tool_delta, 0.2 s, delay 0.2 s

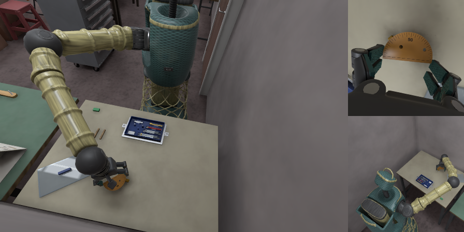R -192 735 202, 8 99 9, -92 10 -37, 99. Base. Camera 776, 8 80 60, 99 -10 0

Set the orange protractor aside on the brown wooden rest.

R414516457499504471495 B500500500
